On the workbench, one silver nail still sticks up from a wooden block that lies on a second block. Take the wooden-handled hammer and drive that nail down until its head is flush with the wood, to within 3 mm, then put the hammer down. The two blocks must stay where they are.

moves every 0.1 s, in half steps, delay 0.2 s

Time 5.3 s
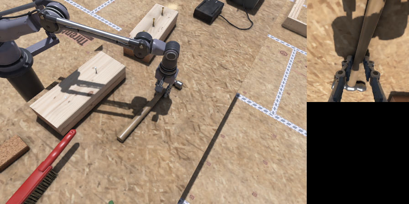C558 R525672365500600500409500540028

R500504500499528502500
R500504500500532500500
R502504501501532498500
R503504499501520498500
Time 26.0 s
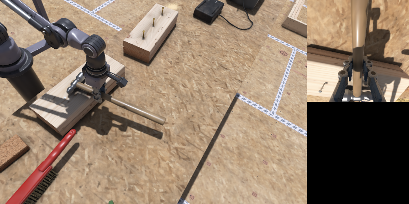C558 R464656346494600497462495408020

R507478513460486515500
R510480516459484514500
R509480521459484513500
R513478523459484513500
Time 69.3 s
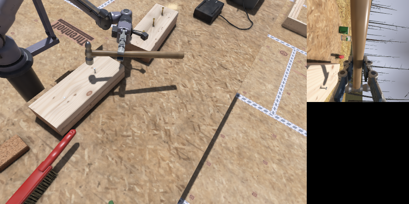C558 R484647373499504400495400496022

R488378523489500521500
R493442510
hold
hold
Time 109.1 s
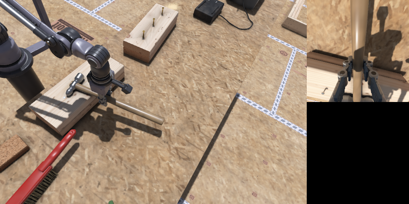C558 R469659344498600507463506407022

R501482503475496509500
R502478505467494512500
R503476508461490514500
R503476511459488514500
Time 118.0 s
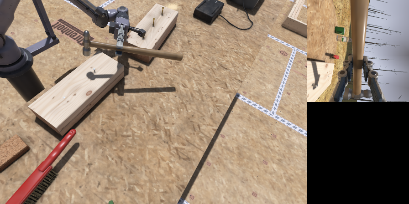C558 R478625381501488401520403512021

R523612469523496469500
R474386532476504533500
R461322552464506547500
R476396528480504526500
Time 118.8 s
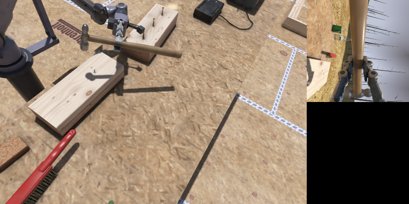C558 R481637378502497400507400503021

R458318550463508548500
R472384533477506531500
R507538490507498490500
R543694448541492447500
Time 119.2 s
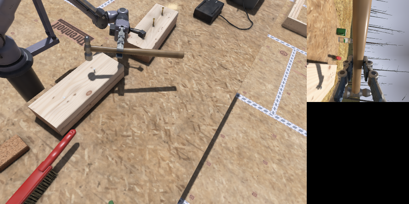C558 R479625381501489401518402511021

R532648460530496459500
R483424520483504520500
R458322550466508543500
R471374534476506533500
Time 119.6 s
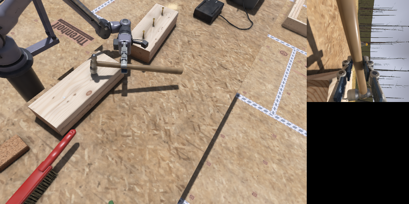C558 R484646375503502400502400498023

R505520494505500494500
R539678452538492450500
R534662457533494454500
R489448512488502514500
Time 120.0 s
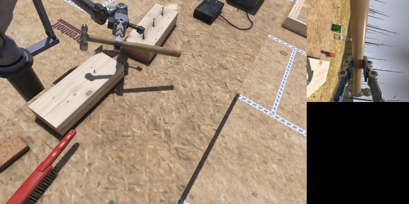C558 R481634379502495400510401505021

R461326549466506543500
R468362540473506533500
R500502500501502498500
R535664455533494454500
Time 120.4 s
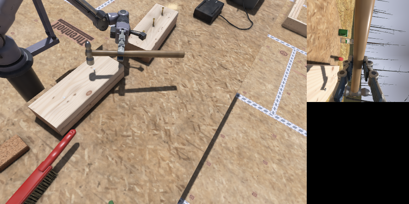C558 R479626381502489401518402511021

R537676452535494451500
R495472506495502506500
R459328548469506542500
R467354541472504535500
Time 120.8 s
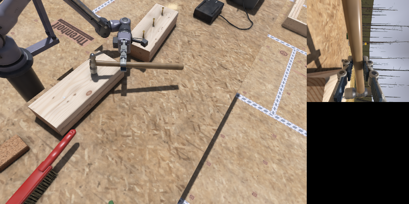C558 R484648375503503400500400497025

R495484504496500503500
R532646460529494459500
R539686451539494448500
R500498500499502502500
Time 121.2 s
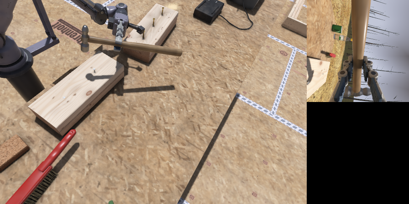C558 R480631379502493400512401507021

R462334546468508544500
R465344545471506539500
R491464509494502508500
R528630465527494462500
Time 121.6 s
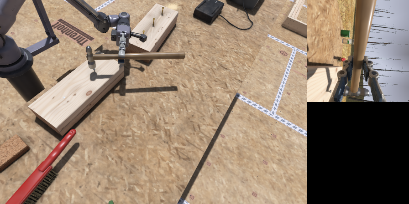C558 R479627380501490401517402510021

R545702445545492440500
R521550477519496476500
R490394515494500511500
R484386521489500512500
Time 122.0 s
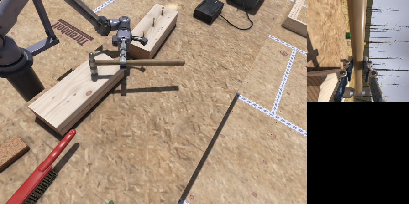C558 R485650374504507400495400493029

R494454508495500506500
hold
hold
hold
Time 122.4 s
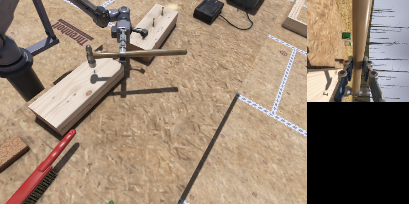C558 R483633376504502400502400498021

R495490504495502504500
R479456523481506524500
R472450533475510534500
R505574496505504494500
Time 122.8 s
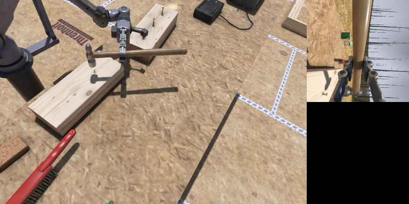C558 R482631377503499400504400501021

R539698451537496452500
R514568478511498483500
R466362539472504540500
R461332549469504542500
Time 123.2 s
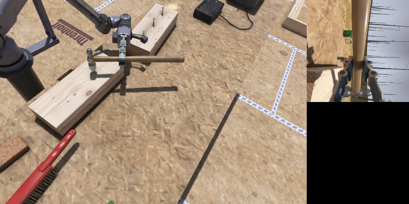C558 R484649375501504400498400496027

hold
R520588474517498475500
R549714442544492442500
R521590473517498475500
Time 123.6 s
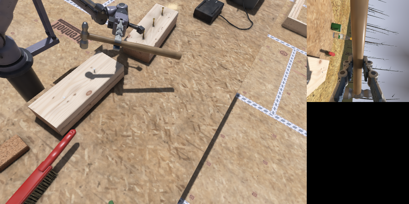C558 R478624382500488401520403512021

R471372534474506536500
R460326551467504546500
R477410526481502524500
R516572479513498480500
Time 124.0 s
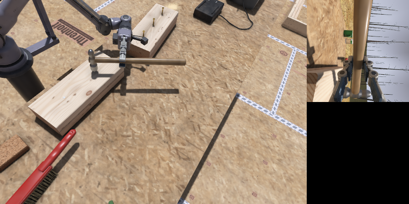C558 R479629380500491400515402509021

R549710442545494440500
R526612468523498469500
R473390531477504531500
R459324553464506547500
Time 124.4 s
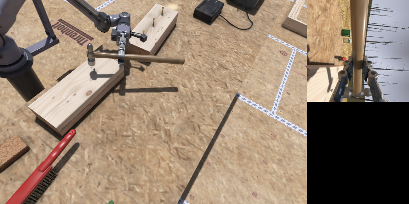C558 R483645376501502400500400498023

R476398528479504527500
R514556482511498483500
R546704443544492442500
R528630463528496465500
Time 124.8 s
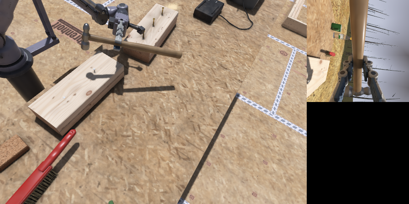C558 R478625382500488401519402512021

R477404526481504528500
R457320552463506548500
R472386533475506530500
R508540489506500489500
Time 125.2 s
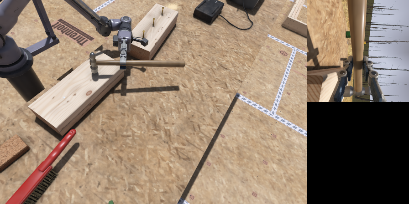C558 R482637378501497400508400503023

R546694447540492446500
R533648459
R484426518484504521500
R457322552465506545500
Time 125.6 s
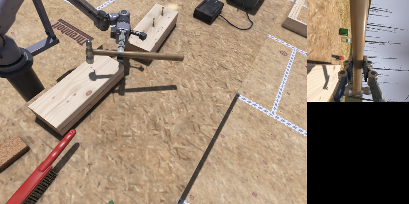C558 R484648375502503400499400497025

R469372538476506533500
R504522493506500492500
R542678450536494449500
R538662454533494454500
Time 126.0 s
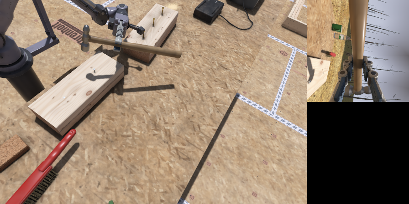C558 R478625382500488401520403511021

R488448514488502514500
R455326551468508544500
R465362540473506533500
R501504498502500496500
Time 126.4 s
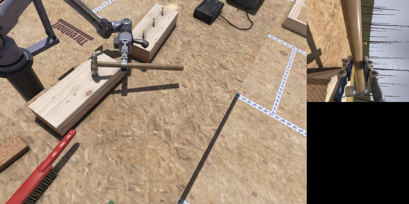C558 R481634379500494400511401506022

R538662454534494452500
R539674451537494452500
R492470507494502508500
R458328550466506543500
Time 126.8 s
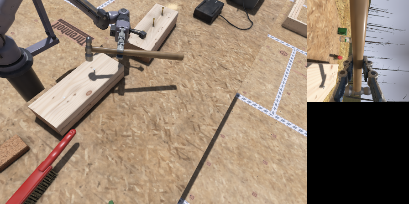C558 R483646375501502400500400498023

R465352545472504535500
R495484504496502503500
R533646459529496459500
R541686447539494448500
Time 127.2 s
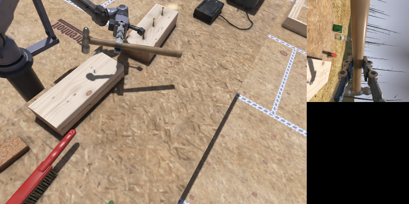C558 R478625382500488401519403511021

R497496501499500502500
R459334548471506543500
R464346547472506537500
R490464511494502508500
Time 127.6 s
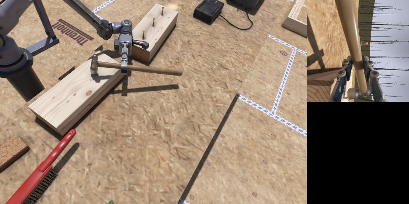C558 R483643376501499400504400501021

R530630464527494462500
R544694446540494444500
R505522491503500495500
R460338547468506544500
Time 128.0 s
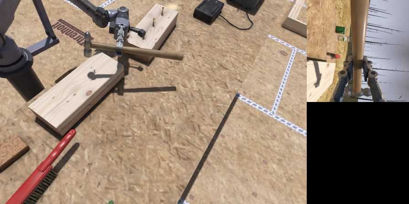C558 R483644376501501400500400499022

R461338548470506541500
R488448514492502511500
R526614468524496467500
R545704445541494443500
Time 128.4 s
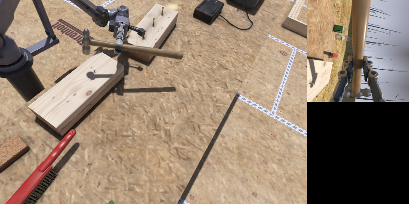C558 R478626381500489401519402511021

R509542487508500489500
R464348542471506541500
R458330550467504541500
R484434518486502518500
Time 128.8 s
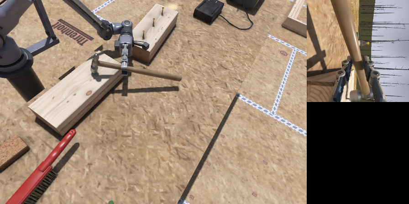C558 R483645375501501400501400499023

R524600472519496472500
R546708443544494442500
R513566480514500482500
R465358540472506540500
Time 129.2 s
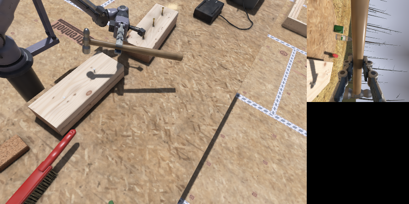C558 R482641377501499400503400501021

R460328551465504545500
hold
R519586476517498475500
R549714442545492440500
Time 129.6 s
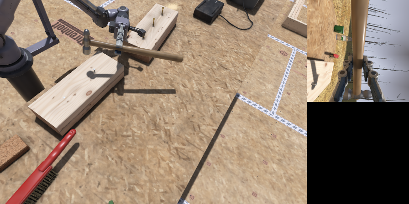C558 R478625381500488401520403512021

R535614460530494459500
R497424505500498504500
R483376523487500516500
R490438511
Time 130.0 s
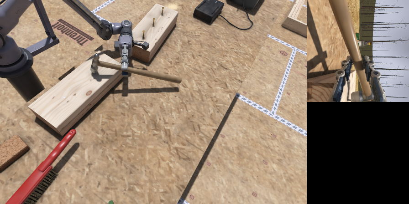C558 R484645374503505400497400495024

R499484502496500503500
hold
hold
R484462514483506523500
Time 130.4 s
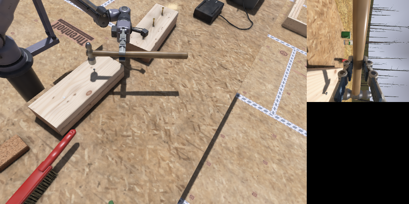C558 R482633377502501400502400499021

R474452520474508536500
R504578484505500496500
R536700444538494450500
R514568478512498481500
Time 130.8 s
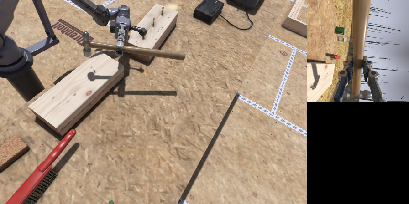C558 R480629379500491400515402509021

R470364541475506539500
R461330552468506544500
hold
R521590473517498475500
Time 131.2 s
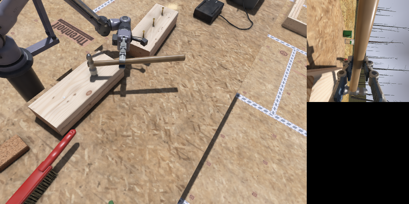C558 R479629379500491400516402509021

R547714437543492439500
R519592472518498474500
R471370539474506536500
R462326555468506544500
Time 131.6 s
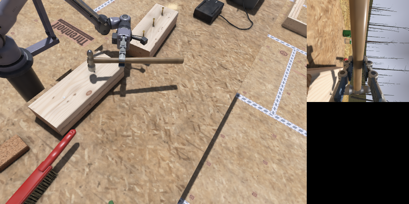C558 R484650372502504400498400496025

R480414526482504526500
R516574479510498481500
R546712438542492441500
R523610465523496469500
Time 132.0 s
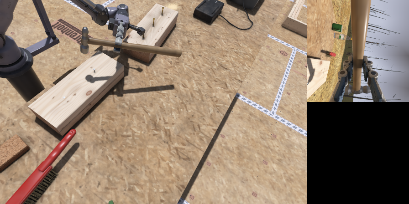C558 R479627380500489401518402511021

R474386532477506535500
R462324555468506549500
R477398531481504528500
R511556483511498483500
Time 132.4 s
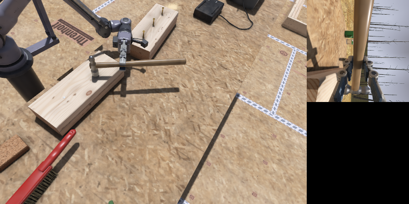C558 R480631378500491400514401509021

R545706440542492441500
R527628462526496464500
R478400529481504531500
R461320556468506549500
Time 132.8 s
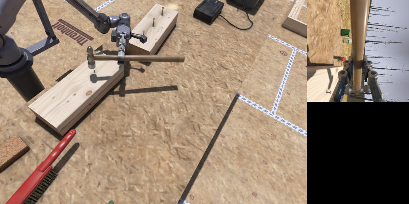C558 R484650373502503400497400497025

R475386534480504530500
R508540489508498489500
R541694443540492446500
R530648455529496459500
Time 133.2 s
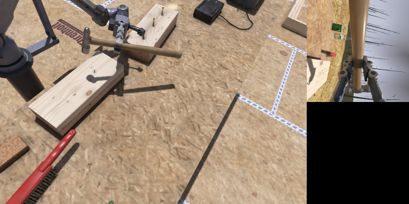C558 R479625380500489401519402511021

R485428519484504521500
R460324556467506546500
R470372541476504533500
R505522494505500494500
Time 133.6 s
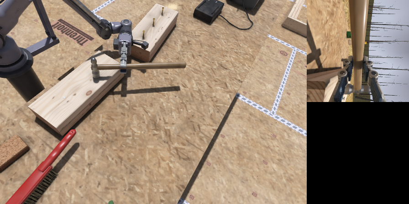C558 R480634378500493400512401507021

R540678446538494450500
R535662451533494454500
R488448514487502516500
R459328553467506546500
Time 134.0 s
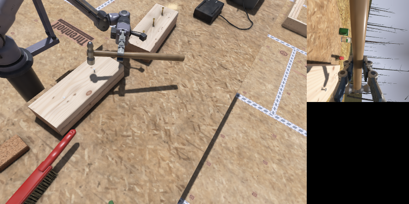C558 R484647373502503400498400497022

R469362542475504534500
R501504498501500498500
R536664453533494454500
R536676449536494449500
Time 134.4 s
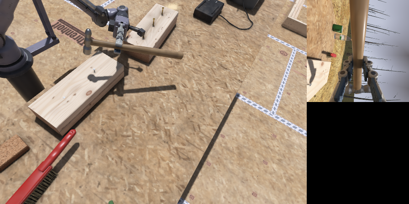C558 R479625380500488401520403511021

R494472508494502508500
R460330551469508547500
R467352546473506538500
R495484504498500504500
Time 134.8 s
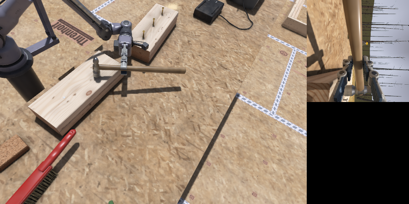C558 R483643375501499400504400501022

R532646456529494459500
R540686444537494447500
R500498500500500500500
R460336551470508548500
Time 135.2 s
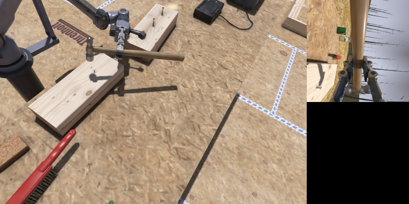C558 R482639376501498400506400502020

R463346548471506541500
R493466510494502508500
R529630461527496462500
R541696443540494444500
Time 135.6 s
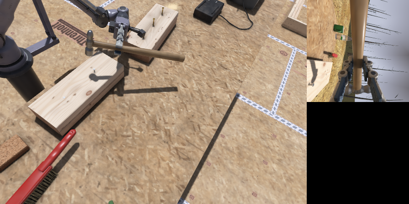C558 R478626380500489401520403511020

R503518495503500495500
R463340548470506545500
R464340551469504542500
R487450516490502515500
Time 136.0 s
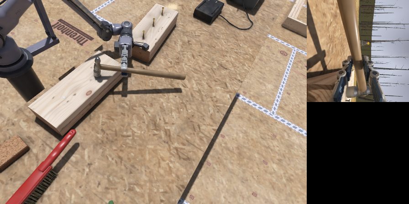C558 R483645374500501400502400499022

R525616466522496466500
R545704440542492441500
R509544487508500489500
R465348545471508546500
